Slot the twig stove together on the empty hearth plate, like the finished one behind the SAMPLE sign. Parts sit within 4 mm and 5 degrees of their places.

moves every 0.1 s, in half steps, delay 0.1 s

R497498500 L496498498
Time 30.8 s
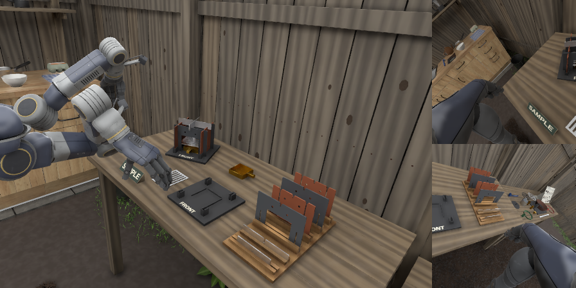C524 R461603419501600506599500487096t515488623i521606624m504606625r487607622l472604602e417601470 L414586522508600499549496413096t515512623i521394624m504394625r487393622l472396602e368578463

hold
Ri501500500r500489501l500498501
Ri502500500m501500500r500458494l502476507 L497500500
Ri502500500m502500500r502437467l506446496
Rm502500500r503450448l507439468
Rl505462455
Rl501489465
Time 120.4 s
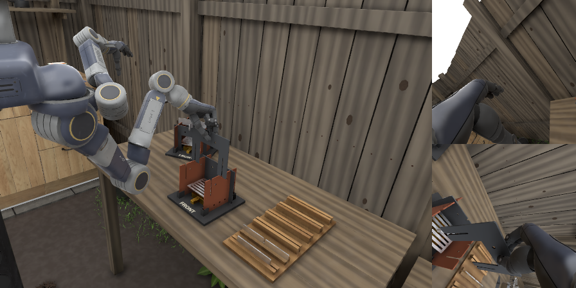C524 R498597479542582462570498572000t515542624i524554626m506554625r490542556l478542551e440618442 L405558576515584552478554419096t515512623i521394624m504394625r487393622l472396602e423568473

R471512516
R486504505503500500500
hold
hold
hold
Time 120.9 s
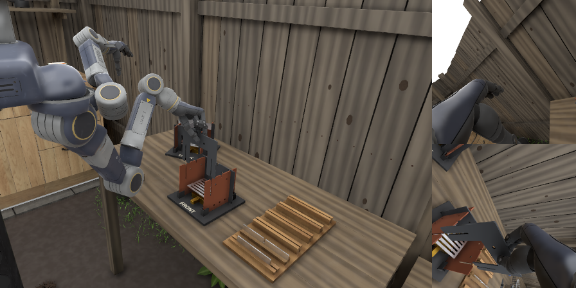C524 R492600482542583462570497572000t515542624i524554626m506555625r490542556l478542551e438619441 L405558576515584552478554419096t515512623i521394624m504394625r487393622l472396602e423568473

hold
hold
R499498499t502517493i497490496r500501500
hold
hold
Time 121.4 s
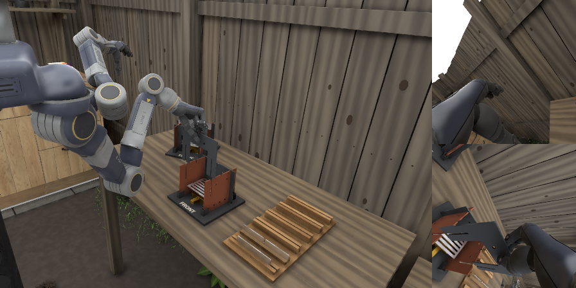C524 R492600482542583463570497572000t515541624i524554626m506555625r490542556l478542551e438619441 L405558576515584552478554419096t515512623i521394624m504394625r487393622l472396602e423568473

R499496499
hold
hold
R497500497500498500500
R499504496501494499500
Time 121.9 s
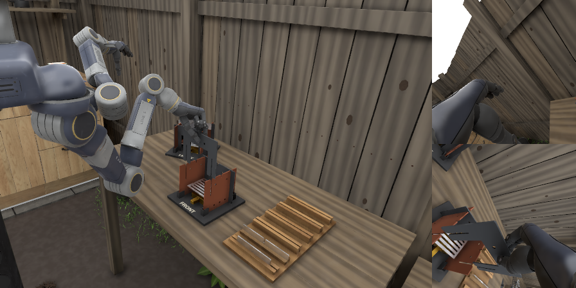C524 R493600482542583463570497572000t515542624i523555626m506554625r490543556l478542551e438619441 L405558576515584552478554419096t515512623i521394624m504394625r487393622l472396602e423568473

R499510496
R497518497
R496528498
R497538500t501516493
R499552499
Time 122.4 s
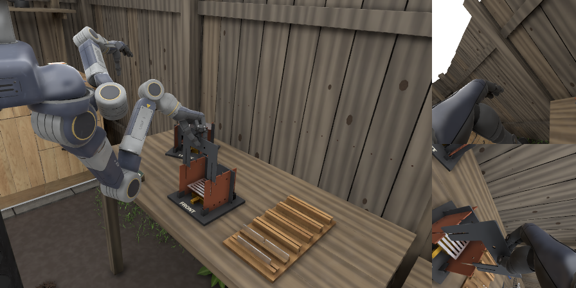C524 R493604482543583464568497573000t515542624i523555626m506554625r490543556l478542551e437622437 L405558576515584552478554419096t515512623i521394624m504394625r487393622l472396602e423568473

R499560499
R497554497
R497544497
R497538500
R499538499
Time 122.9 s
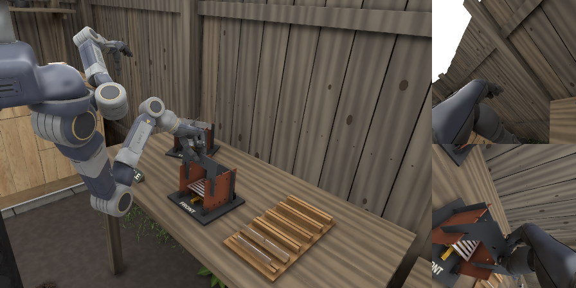C524 R493620482543583464568497573000t515541624i523554625m506554625r490543556l478542551e432628426 L405558576515584552478554419096t515512623i521394624m504394625r487393622l472396602e423568473

R499548499
R499556496501500501500
R499552496
R499542499
R499530499
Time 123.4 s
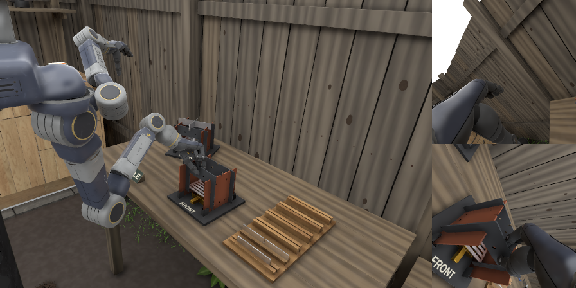C524 R493633482542583464568497573000t515541624i523554625m506554625r490543556l478542551e429630419 L405558576515584552478554419096t515512623i521394624m504394625r487393622l472396602e423568473

R497518497
R499506499
hold
R502502496
hold
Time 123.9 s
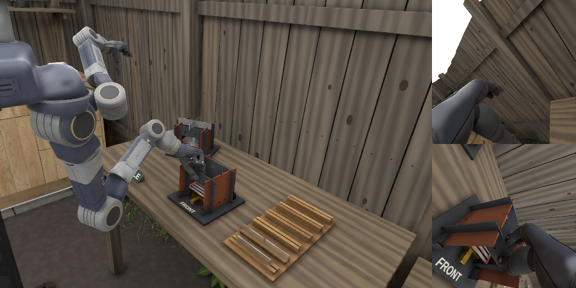C524 R493637482543583465568496573000t515541624i523554625m506554625r490543556l478542551e428631417 L405558576515584552478554419096t515512623i521394624m504394625r487393622l472396602e423568473

Rt501513496i499493497m499494498
R500500494t500504499i500498499m500498499
R500498494t500499500i500501500m500501500
Rt500498500i500502500m500502500
R502498496t500497500i500503500m500503500
Rt500496500i500504500m500504500
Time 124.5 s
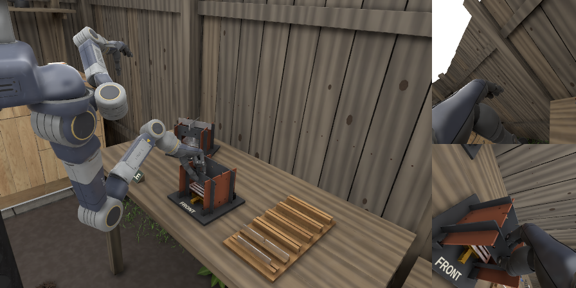C524 R493637482542583464568497573003t515538624i523556625m506556625r490543556l478542551e428631417 L405558576515584552478554419096t515512623i521394624m504394625r487393622l472396602e423568473

Rt500492500i500508500m500508500r500499502l500499503
Rr500498506
R497498500t500495500r500499504l501498506
R496498501r500499503l501499503
Rr500500502
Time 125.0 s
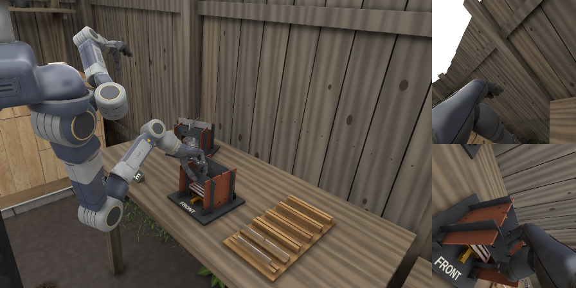C524 R493637482542583465568497573019t514530624i523564625m506564625r490541561l479539556e429631417 L405558576515584552478554419096t515512623i521394624m504394625r487393622l472396602e423568473

Rl500500502
Rt500499500r500500502
Rr500500502
Rr500500502l500500502
R499492499r500500502
R499482499
R499466499r500499501l501500501
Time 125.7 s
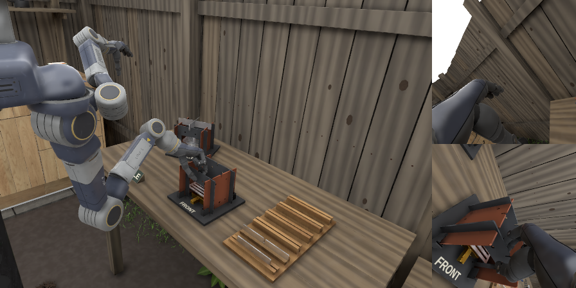C524 R493635482542583465568497573020t514529624i523564625m506564625r490541565l478539559e429630418 L405558576515584552478554419096t515512623i521394624m504394625r487393622l472396602e423568473

R499450499
R507446490504500499500
R519454477507498496500
R537462460513496493500
R554466444519494491500
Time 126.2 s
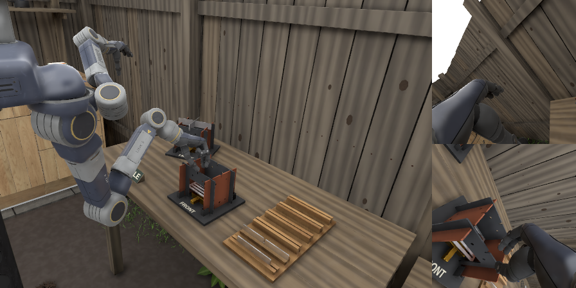C524 R496624479544584468567492574020t514529624i523564625m506564625r490540566l479539560e431630421 L405558576515584552478554419096t515512623i521394624m504394625r487393622l472396602e423568473

R568474432522494491500
R573484426520496492500
R575498425516498494500
R575512428513498496500
R575522431510498502500
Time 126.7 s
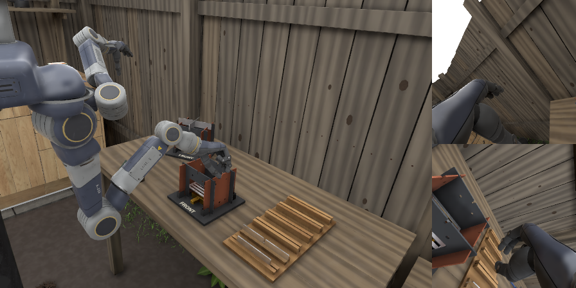C524 R518621459551585486563475574020t514529624i523564625m506564625r490540566l479539560e429632410 L405558576515584552478554419096t515512623i521394624m504394625r487393622l472396602e423568473

R573532432505500506500
R570542435501502510500
R567550437497504514500
R564556443492506518500
R563562447491506522500
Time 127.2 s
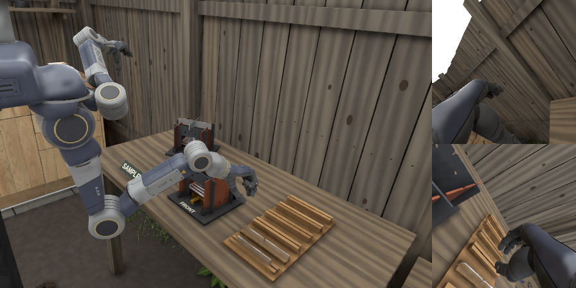C524 R535632443542590486566480572020t514529624i523564625m506564625r490540566l479539560e434631412 L405558576515584552478554419096t515512623i521394624m504394625r487393622l472396602e423568473

R557562453489506524500
R550560457486506524500
R537550469488504517500
R522534480493502510500
R509518489
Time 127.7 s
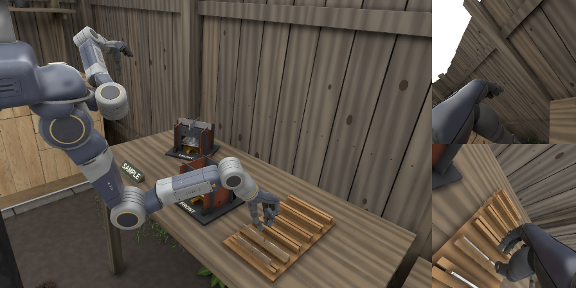C524 R548648432523594475571502570020t514529624i523564625m506564625r490540566l479539560e448626417 L405558576515584552478554419096t515512623i521394624m504394625r487393622l472396602e423568473

R502504496
hold
hold
hold
R496508498
R496520496501500499500
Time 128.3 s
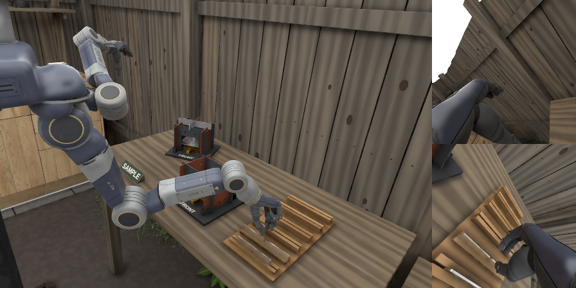C524 R549650431522594474571502570020t514529624i523564625m506564625r490540566l479539560e449626417 L405558576515584552478554419096t515512623i521394624m504394625r487393622l472396602e423568473

R497532494503500497500
R499538493t501504500i500496500m500496500
R500532494t501505500i500495500
R500520497t500505500i500495500m500496500
R499510499t500505500i500495500m500496500
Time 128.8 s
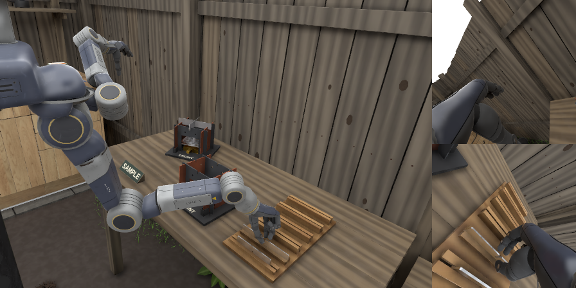C524 R549658430523594475572501570014t515532624i523561626m506561625r490540566l479539560e447627415 L405558576515584552478554419096t515512623i521394624m504394625r487393622l472396602e423568473

R497502500t500504500i500495500m500496500
Rt500505500i500495500m500495500
Rt500505500i500494500m500495500
Rt500505500i500495500m500495500
R497500500501500499500t500502499i500498499m500499500
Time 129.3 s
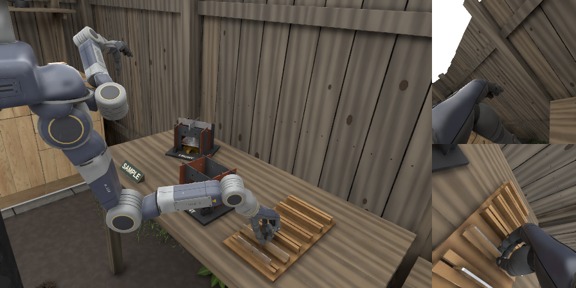C524 R549659430523594475572501570001t515539625i524554626m506554625r490540566l479539560e446627415 L405558576515584552478554419096t515512623i521394624m504394625r487393622l472396602e423568473

R497500500t501507497i499497498m500499498l500500499
Rt501512496i499495498m500497498r500500497l500500497
Rt501514495i499493497m500495497
Rt501512496r500500497l501500497
R497498500i498493497r500500497l501501498
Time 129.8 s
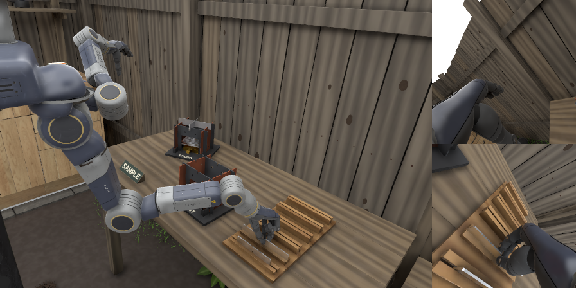C524 R549659430524594476572500570000t515540624i524553626m506554625r490540563l479539557e446627415 L405558576515584552478554419096t515512623i521394624m504394625r487393622l472396602e423568473

R497492500r500500497l501501498
R497484500r500500497l500500498
R499470499e505496512
R499462499r500501497l500500498
R497466500
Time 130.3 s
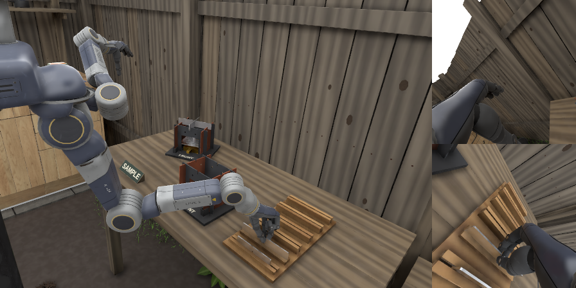C524 R549656429524594476572500570000t515540624i524553625m507554625r491540559l479540554e447627416 L405558576515584552478554419096t515512623i521394624m504394625r487393622l472396602e423568473

R499476501
Rr499501499l500501498
hold
hold
R491486505r500501499l500501499
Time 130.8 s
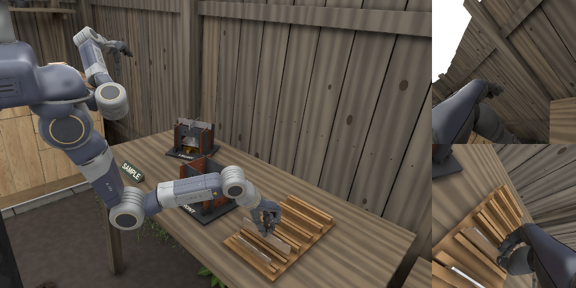C524 R550652430524594476572500570000t515540624i524553625m507554625r490541557l478541551e448626417 L405558576515584552478554419096t515512623i521394624m504394625r487393622l472396602e423568473

R487474512
R478456526
R472438537
R464424547501502499500
R458418552
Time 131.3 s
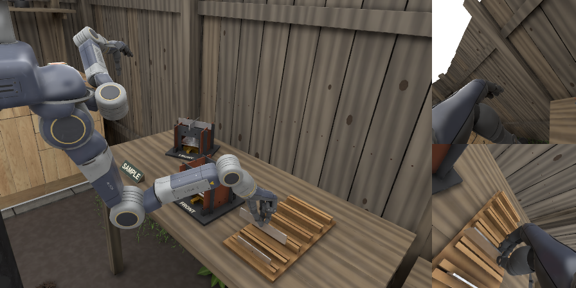C524 R546644435524594476572500570000t515540624i524553625m507554625r490542556l478542551e447626418 L405558576515584552478554419096t515512623i521394624m504394625r487393622l472396602e423568473

R455420558
R451426562
R448434565501500499500
R444442569
R439454576
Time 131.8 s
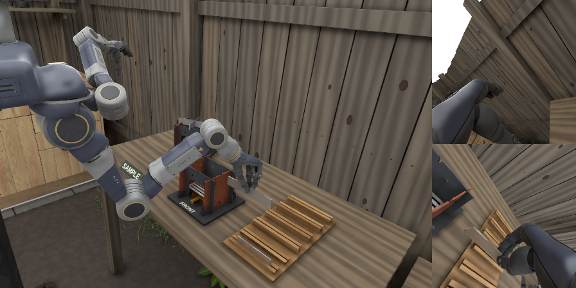C524 R534624451525594477572498569000t515540624i524553625m507554625r490542556l478542551e448624424 L405558576515584552478554419096t515512623i521394624m504394625r487393622l472396602e423568473

R436466578500502500500
R435478580
R433490581501500499500
R433504581503500500500
R433512578
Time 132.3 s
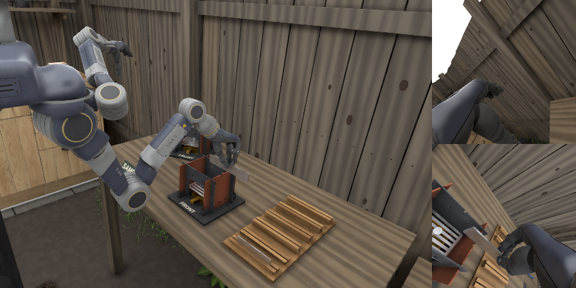C524 R515616475525594477573497569000t515540624i524553625m507554625r490542556l478542551e443623432 L405558576515584552478554419096t515512623i521394624m504394625r487393622l472396602e423568473

R438518571
R448522562501500499500
R463520543
R476512525
R488504511
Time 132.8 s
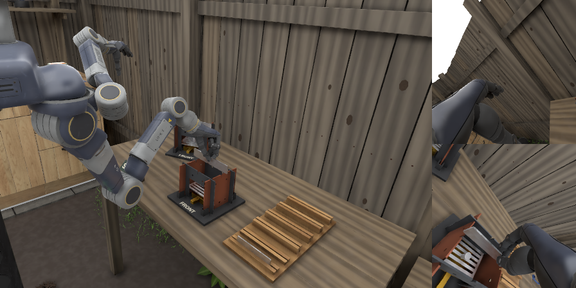C524 R502622491526594478573496568000t515540624i524553625m507554625r490542556l478542551e439623434 L405558576515584552478554419096t515512623i521394624m504394625r487393622l472396602e423568473

hold
Rt502512496r500501500
hold
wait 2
R500498497
hold
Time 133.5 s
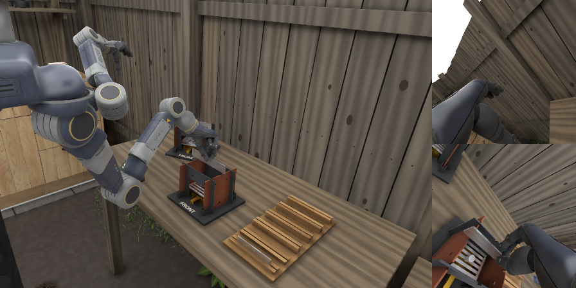C524 R501622492525594478573496568000t515540624i524553625m507554625r490543556l478542551e438623434 L405558576515584552478554419096t515512623i521394624m504394625r487393622l472396602e423568473

hold
hold
R499500496499500499500
R499500493
R499506493500502497500
R499512496
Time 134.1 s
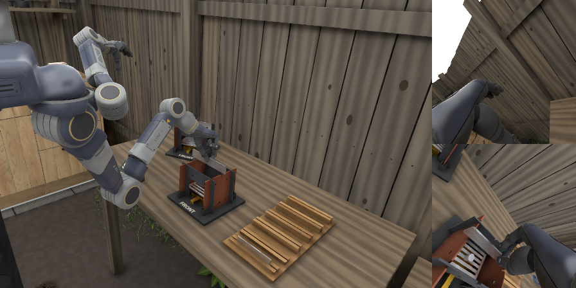C524 R502622491526594478573496568000t515540624i524553625m507554625r490543556l478542551e438624433 L405558576515584552478554419096t515512623i521394624m504394625r487393622l472396602e423568473

R497516500500500500500
R497518500
R499516499
R499512499
hold
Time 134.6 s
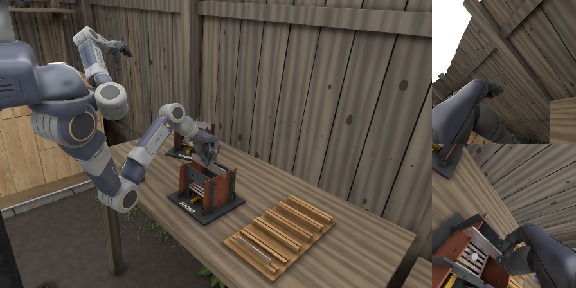C524 R502627491526594477573496568000t516540624i524553625m507554625r490543556l478542551e437625430 L405558576515584552478554419096t515512623i521394624m504394625r487393622l472396602e423568473

hold
R497498497t501509497i499495498m499496498
R499494499t500503499i500498499m500499499
Rt500499500i500501500m500501500
Rt500498500i500502500m500502500
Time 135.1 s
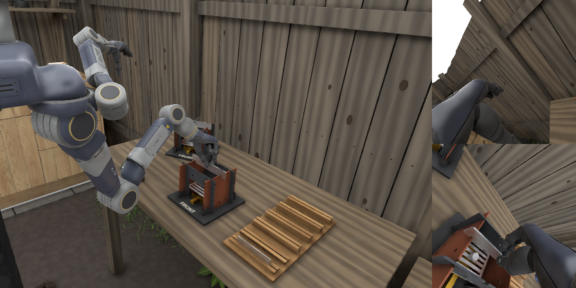C524 R502627491526594477573496568000t515540624i524554625m506555625r490543556l478542551e437625431 L405558576515584552478554419096t515512623i521394624m504394625r487393622l472396602e423568473

Rt500497500i500503500m500503500
Rt500496500i500504500m500504500
Rt500492500i500508500m500507500r500499502l500498504
Rt500493500r500498506l500499503
Rr500499504l501498506
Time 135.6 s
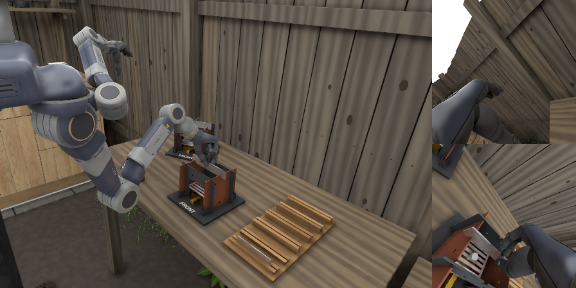C524 R502627491526594477573496568013t515533624i524561625m506561625r490542557l478541553e437625431 L405558576515584552478554419096t515512623i521394624m504394625r487393622l472396602e423568473

Rl501499503
R497496497m500501500r500500502l500500503
R497486497l500500502
R499474499r500500502
R503462492503500497500r500500502l500500502
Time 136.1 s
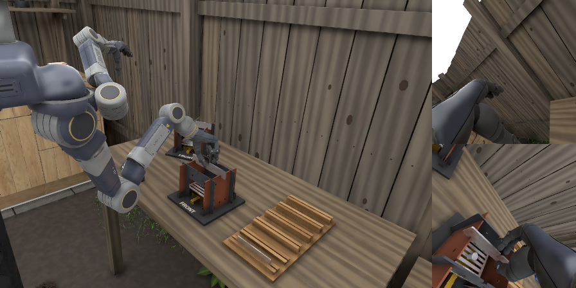C524 R502625490526594477573496568019t515530624i524564626m506564625r490541563l478540558e438624432 L405558576515584552478554419096t515512623i521394624m504394625r487393622l472396602e423568473

R509456478504498496500r500500502
R522454453507496490500r500500502
R532458429512496486500l501499501
R541472412512496486500r500499501
R546490405512496486500r500499501
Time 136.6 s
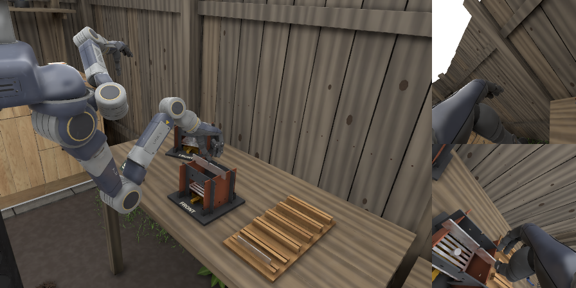C524 R508614479534593485571485569019t515530624i524564626m506564625r490541565l479539560e439626426 L405558576515584552478554419096t515512623i521394624m504394625r487393622l472396602e423568473

R550506404510496488500
R549520406509498492500
R547530407504498496500
R546538411
R546544414499500501500
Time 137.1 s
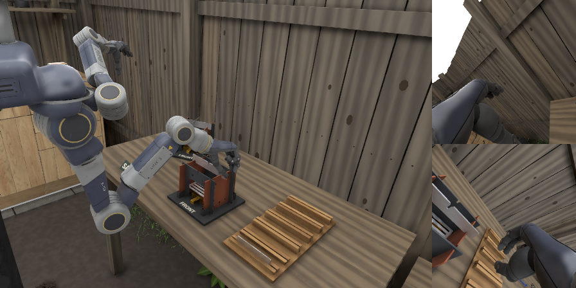C524 R522618454542591493567475570019t515530624i524564626m506564625r490540566l479539560e434631413 L405558576515584552478554419096t515512623i521394624m504394625r487393622l472396602e423568473

R546550417496500504500
R544556421493502507500
R544558424490502510500
R542560425487502512500
R539564428485502516500e532490514
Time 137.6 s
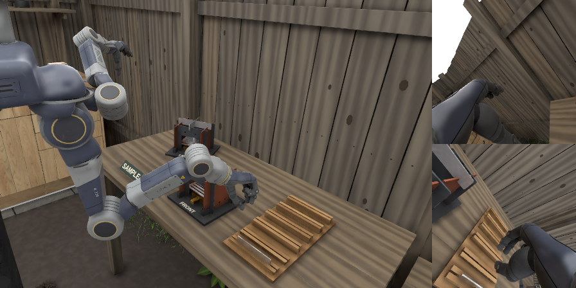C524 R533632434536592488569482570019t515530624i524564626m506564625r490540566l479539560e435631411 L405558576515584552478554419096t515512623i521394624m504394625r487393622l472396602e423568473

R536562436487504515500
R532556446487504512500
R520542460490502507500
R511524476494500503500
R503510489499500501500
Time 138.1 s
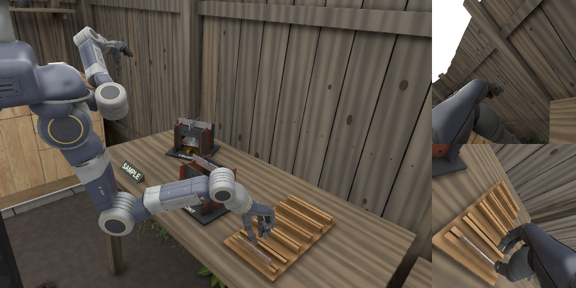C524 R542648417525594476572499570019t515530624i524564626m506564625r490540566l479539560e443629413 L405558576515584552478554419096t515512623i521394624m504394625r487393622l472396602e423568473

hold
hold
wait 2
R496498501
R497498503
R497498503
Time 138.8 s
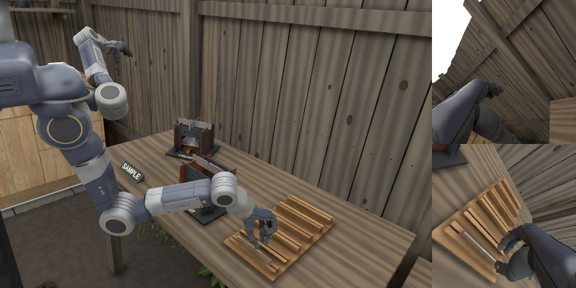C524 R543650416524594476572500570019t515530624i524564626m506564625r490540566l479539560e443629413 L405558576515584552478554419096t515512623i521394624m504394625r487393622l472396602e423568473

hold
hold
hold
R499508499
R500520497
R500532494
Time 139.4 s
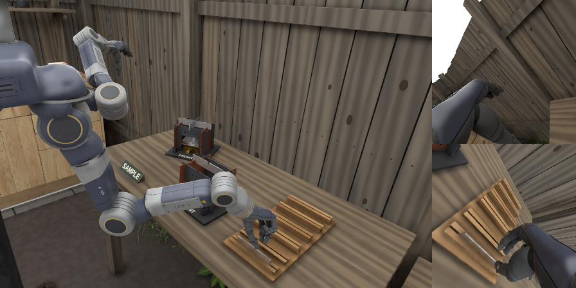C524 R543650416524594476572500570019t515530624i524564626m506564625r490540566l479539560e443629413 L405558576515584552478554419096t515512623i521394624m504394625r487393622l472396602e423568473

R500538494t500504500i500495500m500497500
R500534497t500505500m500496500
R500522497t500505500i500494500m500496500
Rt500505500i500494500m500496500
Rt500505500i500494500m500496500
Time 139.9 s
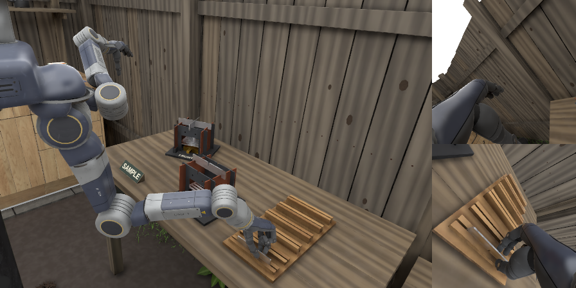C524 R544659416524594476572500570011t515534624i524559626m506561625r490540566l479539560e441629412 L405558576515584552478554419096t515512623i521394624m504394625r487393622l472396602e423568473

R497498500t500505500i499494500m500496501
Rt500505500i499495500m500495501
Rt499500500i499498499m500495500
R497500500t500503499i499495498m500499499
R497502500499502499500t501509497i499493498m500498498r500500499l500501499
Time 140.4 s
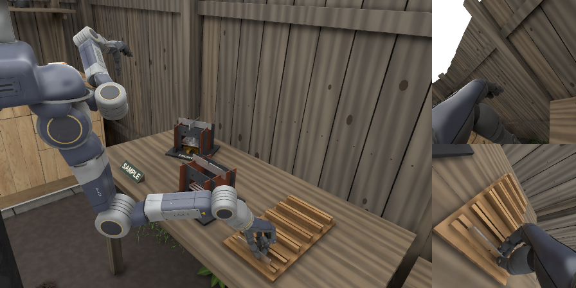C524 R544659416524594476572500570001t515538625i524553626m507554626r490540566l479539560e441629412 L405558576515584552478554419096t515512623i521394624m504394625r487393622l472396602e423568473

Rt502516494i499493497m499496497r500500497l500500497
Rt502519493i498492497m499494497l501500497
Rt502517494r500500497l501500497
R497498500i497490496r500500497l501501497
R499492499r500500497
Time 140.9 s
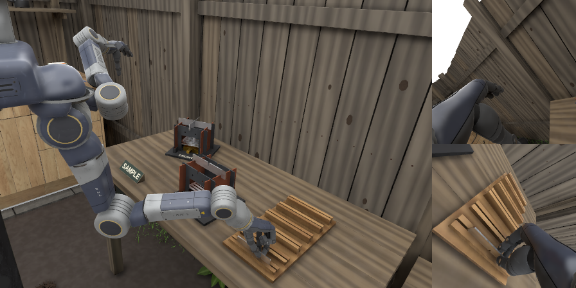C524 R544659416524594475572500569000t515540624i524553626m506553625r490540562l479539556e440629412 L405558576515584552478554419096t515512623i521394624m504394625r487393622l472396602e423568473

R499486499r500500497l500500498
R499472499r500500497l500500498
R497462500
R497466500r499501498l500501498
R499476501
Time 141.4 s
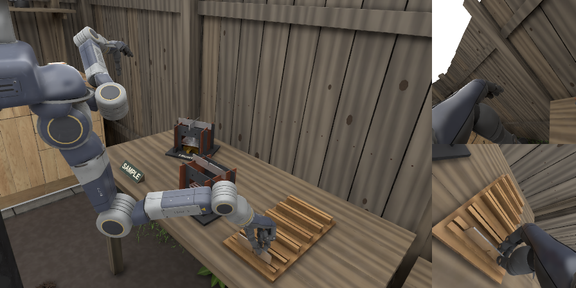C524 R544654415524594475572500569000t515540624i524553626m506554625r491540558l479540553e442629412 L405558576515584552478554419096t515512623i521394624m504394625r487393622l472396602e423568473

R499488501
Rr500501499l500501499
hold
hold
R491490508500496500500r500502499
R487480518500490500500
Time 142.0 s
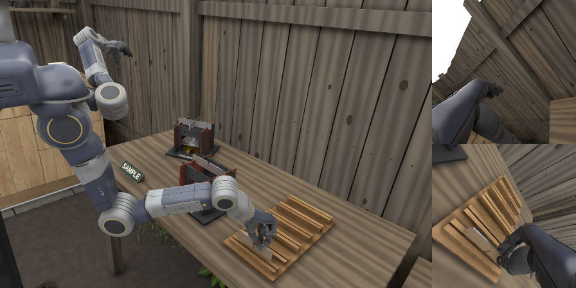C524 R544652416524594475572500569000t515540624i524553626m506554625r490541557l478541551e443629412 L405558576515584552478554419096t515512623i521394624m504394625r487393622l472396602e423568473

R480466535501480499500
R476456547503472500500
R470450553501466501500
R470446553500464500500
R471444554501464499500
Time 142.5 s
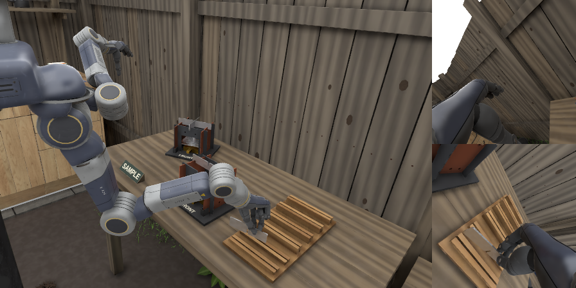C524 R538642427529594482554499584000t515540624i524553626m506554625r490543556l478541551e445628414 L405558576515584552478554419096t515512623i521394624m504394625r487393622l472396602e423568473

R470446553503464500500
R470446553503464500500
R471446554501464501500
R470448555501464501500
R470450555503464500500
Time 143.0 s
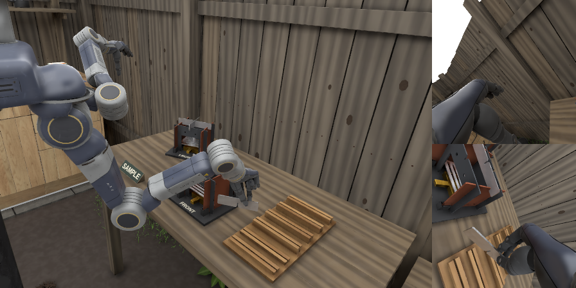C524 R531627442534594494522498598000t515540624i524553626m506554625r490543556l478541551e452624417 L405558576515584552478554419096t515512623i521394624m504394625r487393622l472396602e423568473

R470454558503464500500
R468456560501464501500
R467460561501464501500
R467464564501464501500
R465470565501464501500e519478532
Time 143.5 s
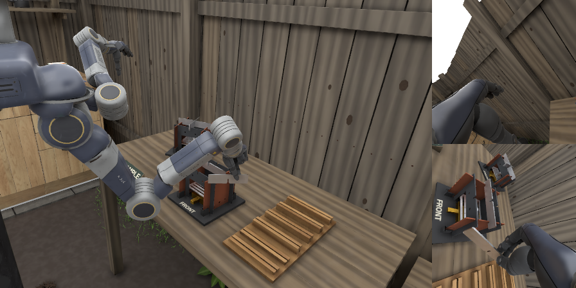C524 R524617457533594506491497600000t515540624i524553626m506554625r490543556l478541551e458620421 L405558576515584552478554419096t515512623i521394624m504394625r487393622l472396602e423568473

R465476568501464501500
R465484568503464500500
R465490568503464500500
R465498568501464501500
R463506569501464501500
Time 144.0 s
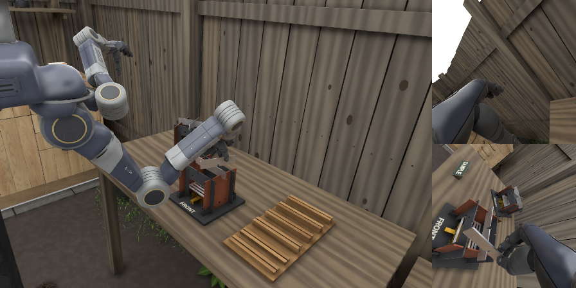C524 R515612476529594518458495591000t515540624i524552626m506554625r490543556l478541551e462615429 L405558576515584552478554419096t515512623i521394624m504394625r487393622l472396602e423568473

R466514567501466501500
R469518561501468501500
R476516544503478500500
R482512528501488499500
R491506511500494500500
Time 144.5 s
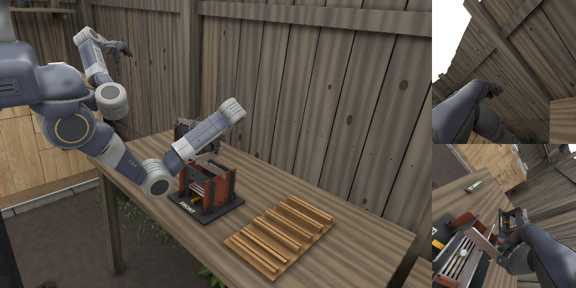C524 R506616494521594526433494574000t515540624i524553626m506554625r490543556l478542551e462612434 L405558576515584552478554419096t515512623i521394624m504394625r487393622l472396602e423568473

hold
hold
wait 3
R499498499
hold
hold
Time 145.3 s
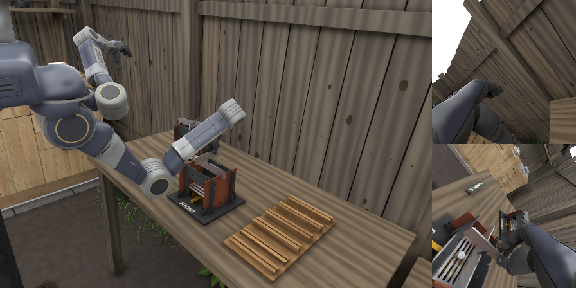C524 R506617495520594527432494573000t515540624i524552626m506554625r490543556l478541551e462612434 L405558576515584552478554419096t515512623i521394624m504394625r487393622l472396602e423568473

hold
R499498499
R499500499499498501500
R499506499t502515494i497490496m500493496
R499512499
R497518500
R497520500
